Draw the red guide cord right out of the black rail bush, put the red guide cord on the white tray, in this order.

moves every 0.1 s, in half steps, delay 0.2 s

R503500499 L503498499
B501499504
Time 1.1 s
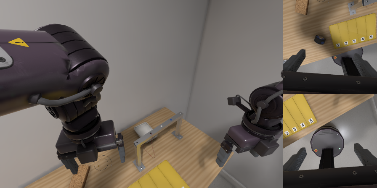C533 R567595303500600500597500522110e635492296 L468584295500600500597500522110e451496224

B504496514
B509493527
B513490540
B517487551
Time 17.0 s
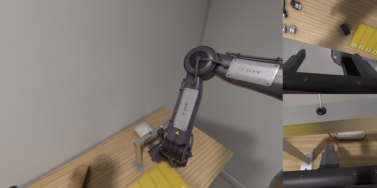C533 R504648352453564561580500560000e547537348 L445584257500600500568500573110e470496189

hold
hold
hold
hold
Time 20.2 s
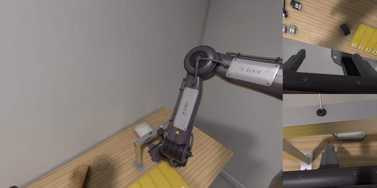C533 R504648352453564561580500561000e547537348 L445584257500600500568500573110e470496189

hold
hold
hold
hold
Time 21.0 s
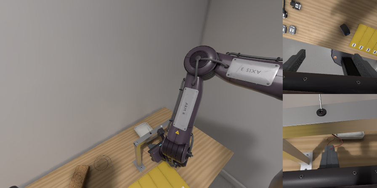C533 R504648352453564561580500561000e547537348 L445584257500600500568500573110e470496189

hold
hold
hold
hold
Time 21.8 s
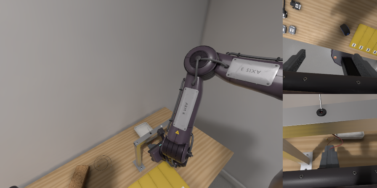C533 R504648352453564561580500561000e547537348 L445584257500600500568500573110e470496189

hold
hold
hold
hold
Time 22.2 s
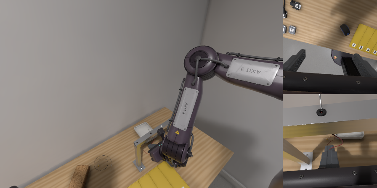C533 R504648352453564561580500561000e547537348 L445584257500600500568500573110e470496189

hold
hold
hold
hold
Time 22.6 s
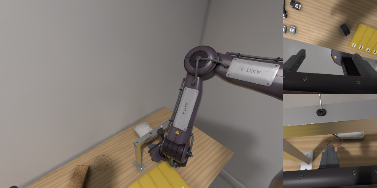C533 R504648352453564561580500561000e547537348 L445584257500600500568500573110e470496189

hold
hold
hold
hold
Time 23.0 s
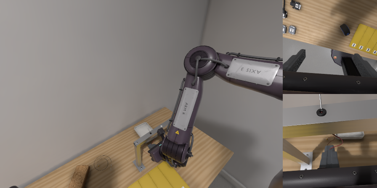C533 R504648352453564561580500561000e547537348 L445584257500600500568500573110e470496189

hold
hold
hold
hold
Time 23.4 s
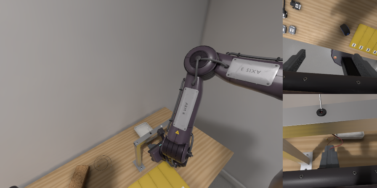C533 R504648352453564561580500561000e547537348 L445584257500600500568500573110e470496189

hold
hold
hold
hold
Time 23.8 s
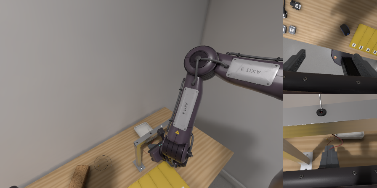C533 R504648352453564561580500561000e547537348 L445584257500600500568500573110e470496189

hold
hold
hold
hold
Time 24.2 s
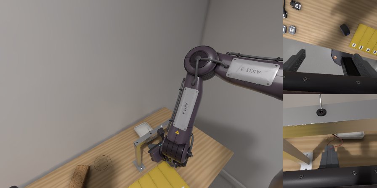C533 R504648352453564561580500561000e547537348 L445584257500600500568500573110e470496189

hold
hold
hold
hold
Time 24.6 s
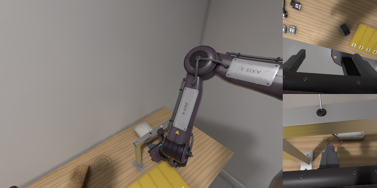C533 R504648352453564561580500561000e547537348 L445584257500600500568500573110e470496189

hold
hold
hold
hold
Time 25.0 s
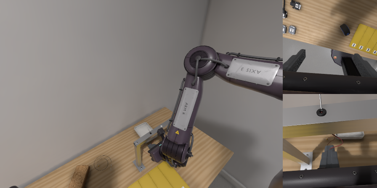C533 R504648352453564561580500561000e547537348 L445584257500600500568500573110e470496189

hold
hold
hold
hold
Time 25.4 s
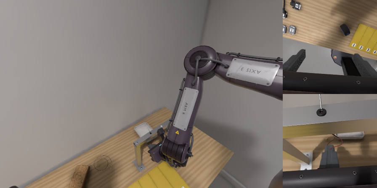C533 R504648352453564561580500561000e547537348 L445584257500600500568500573110e470496189

hold
hold
hold
hold
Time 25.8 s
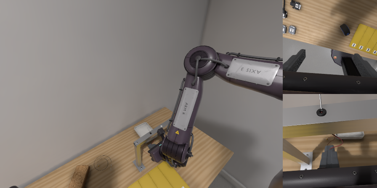C533 R504648352453564561580500561000e547537348 L445584257500600500568500573110e470496189

hold
hold
hold
hold
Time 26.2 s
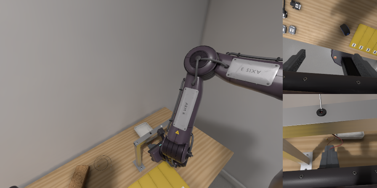C533 R504648352453564561580500561000e547537348 L445584257500600500568500573110e470496189

hold
hold
hold
hold
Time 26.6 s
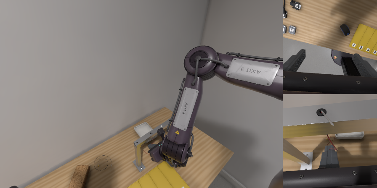C533 R504648352453564561580500561000e547537348 L445584257500600500568500573110e470496189

hold
hold
hold
hold
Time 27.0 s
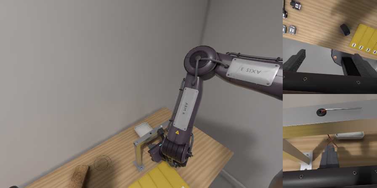C533 R504648352453564561580500561000e547537348 L445584257500600500568500573110e470496189

hold
hold
hold
hold
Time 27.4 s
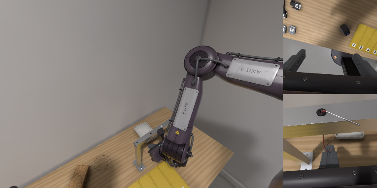C533 R504648352453564561580500561000e547537348 L445584257500600500568500573110e470496189

R508504501
R512510502
R509510503
R508506503
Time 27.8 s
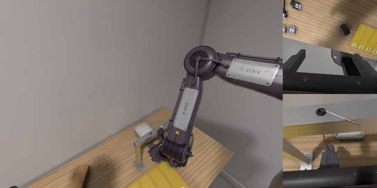C533 R505649352453564561580500560000e547537348 L445584257500600500568500573110e470496189

R506504500
R504504499
R504506499e501506503
R504506499e503508503
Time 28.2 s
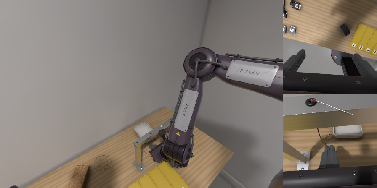C533 R506650352453564561580500561000e547538348 L445584257500600500568500573110e470496189

R504504501e503506503
R504504501e499504502
R504502501e500502500
R504504499e499504502
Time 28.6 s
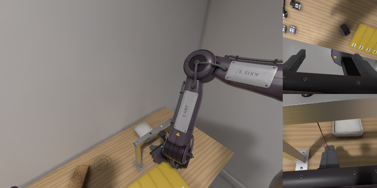C533 R506652352453564561580500561000e548540349 L445584257500600500568500573110e470496189

R504504499e500504500
R504504499e500504500
Re499502504
hold
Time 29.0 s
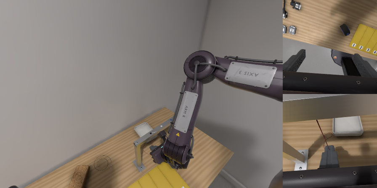C533 R506653353453564561580500561000e548541349 L445584257500600500568500573110e470496189

hold
hold
hold
hold
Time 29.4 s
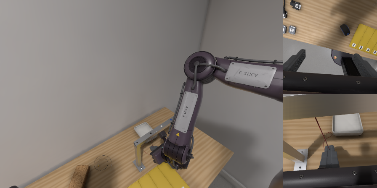C533 R506653352453564561580500561000e548541349 L445584257500600500568500573110e470495189

hold
hold
hold
hold
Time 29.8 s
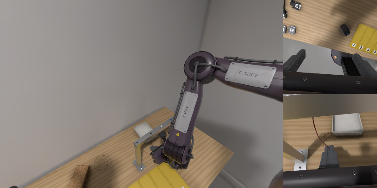C533 R506653352453564561580500561000e548541349 L445584257500600500568500573110e470495189

hold
hold
hold
hold
hold
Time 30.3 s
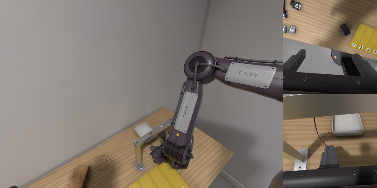C533 R506653352453564561580500561000e548541349 L445584257500600500568500573110e470495189

hold
hold
hold
hold
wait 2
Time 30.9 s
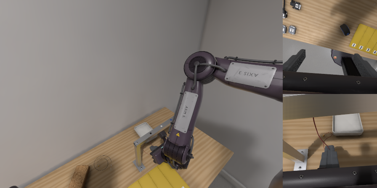C533 R506653352453564561580500561000e548541349 L445584257500600500568500573110e470495189

hold
hold
hold
hold
hold
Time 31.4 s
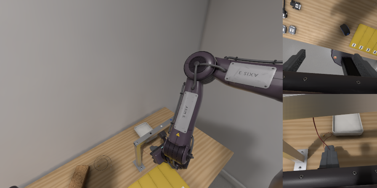C533 R506653352453564561580500561000e548541349 L445584257500600500568500573110e470495189

hold
hold
hold
hold
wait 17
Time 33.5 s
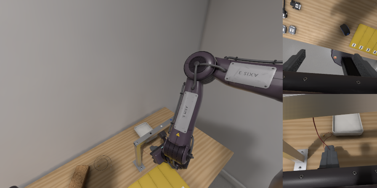C533 R506653352453564561580500561000e548541349 L445584257500600500568500573110e470495189

hold
hold
hold
hold
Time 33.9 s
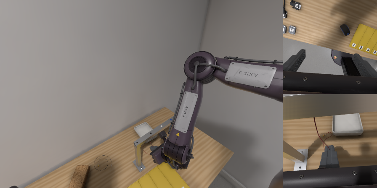C533 R506653352453564561580500561000e548541349 L445584257500600500568500573110e470495189

hold
hold
hold
hold
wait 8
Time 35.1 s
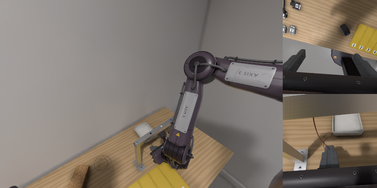C533 R506653352453564561580500561000e548541349 L445584257500600500568500573110e470495189

hold
hold
hold
hold
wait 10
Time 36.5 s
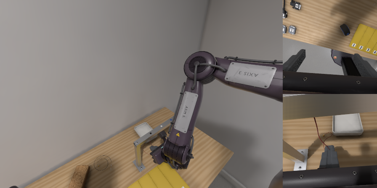C533 R506653352453564561580500561000e548541349 L445584257500600500568500573110e470495189

hold
hold
hold
hold
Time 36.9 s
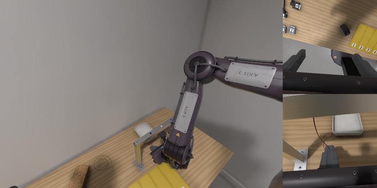C533 R506653352453564561580500561000e548541349 L445584257500600500568500573110e470495189

hold
hold
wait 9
R501506498
R501512498
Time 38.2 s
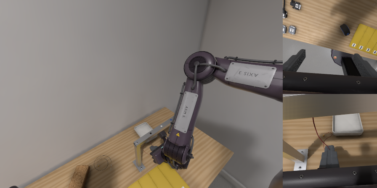C533 R506653352453564561580500561000e548541349 L445584257500600500568500573110e470495189

R501514498e500514500
R501514498e503516503
R501514498e501514503
R501512498e497510497
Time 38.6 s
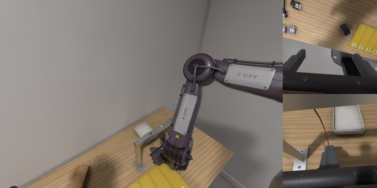C533 R506656352453564561580500561000e548544349 L445584257500600500568500573110e470496189

Re499506497
hold
hold
hold
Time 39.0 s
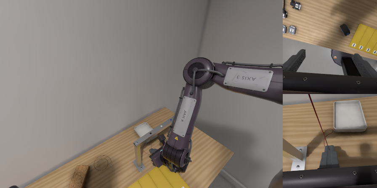C533 R505658352453564561580500560000e548546349 L445584257500600500568500573110e470496189

R505506498
R506510494
R510512491
R510510489
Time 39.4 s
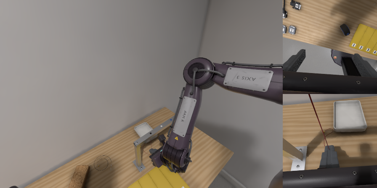C533 R506659351453564561580500561000e548547349 L445584257500600500568500573110e470496189

R513506486
R515502482
R515502480
R516502478
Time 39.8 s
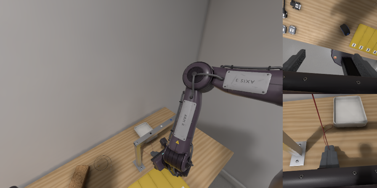C533 R508661348453564561580500561000e548550348 L445584257500600500568500573110e470496189

R516500478
R516500478
R516500478
R515500480
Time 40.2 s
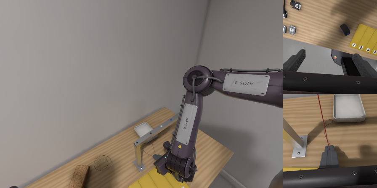C533 R510661344453564561580500561000e549554348 L445584257500600500568500573110e470496189

R511502487
hold
hold
hold
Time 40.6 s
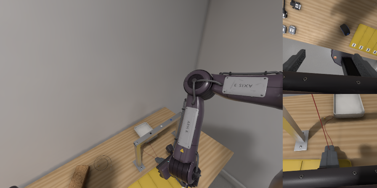C533 R512661341453564561580500561000e550557348 L445584257500600500568500573110e470496189

hold
hold
R505500498
hold
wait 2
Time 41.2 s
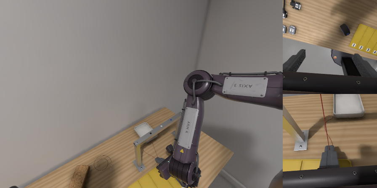C533 R512661341453564561580500561000e550557348 L445584257500600500568500573110e470496189

hold
hold
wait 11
R496498505
R488496515e497480503
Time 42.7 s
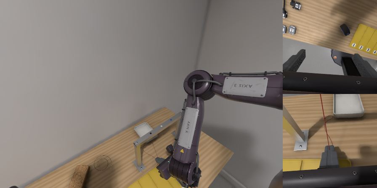C533 R512661341453564561580500561000e550557348 L445584257500600500568500573110e470496189

R484494522
R483492524
R483490524
R483490524
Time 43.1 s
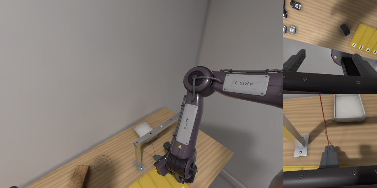C533 R509660345453564561580500560000e549552349 L445584257500600500568500573110e470496189

R484490522
R485490518
R491486514
R497484508
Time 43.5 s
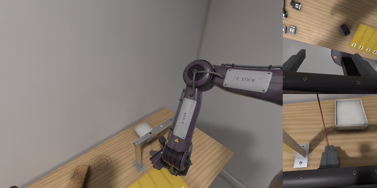C533 R505658350453564561580500560000e548547349 L445584257500600500568500573110e470496189

R501484503
R502486501
R502490501500500500500
hold
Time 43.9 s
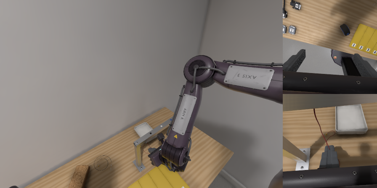C533 R504655351453564561580500561000e549544350 L445584257500600500568500573110e470496189

hold
hold
hold
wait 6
R513500506500504500500
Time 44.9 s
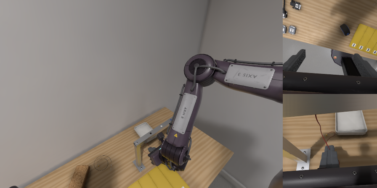C533 R504654351454564561580500561000e549544350 L445584257500600500568500573110e470496189

R524502515500506500500
R531502521500508500500
R534500524500510500500
R533502522500510500500
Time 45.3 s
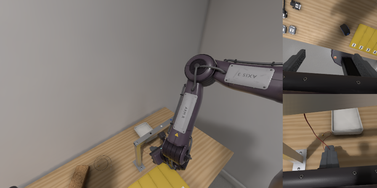C533 R508655354456564563582500557000e551544352 L445584257500600500568500573110e470496189

R531502521500510500500e518508515
R526502517500506500500
R523502514500504500500
R519502511500504500500
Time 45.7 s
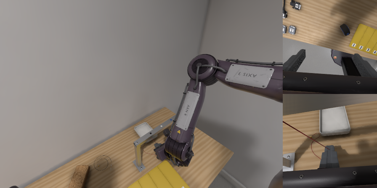C533 R514655359461564565586500552000e554545355 L445584257500600500568500573110e470496189

R519502511
R519502511500502500500
R518502510
R513502506500502500500
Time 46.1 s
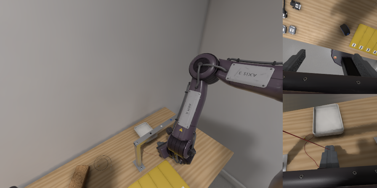C533 R518656361462564566587500550000e556545356 L445584257500600500568500573110e470496189

hold
R504500501
hold
hold
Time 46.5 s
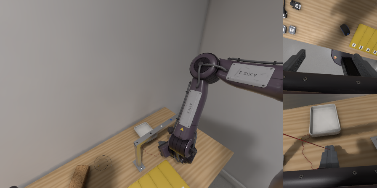C533 R519656362462564567587500549000e556545356 L445584257500600500568500573110e470496189

hold
hold
hold
hold
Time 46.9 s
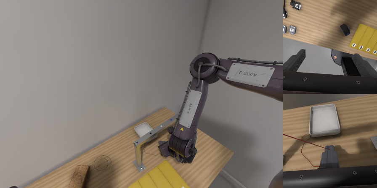C533 R519656362462564567587500549000e556545356 L445584257500600500568500573110e470496189

hold
hold
hold
hold
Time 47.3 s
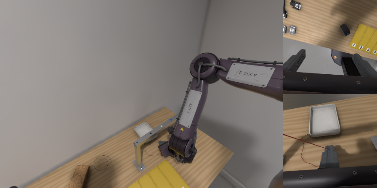C533 R519656362462564567587500549000e556545356 L445584257500600500568500573110e470496189

hold
hold
hold
hold
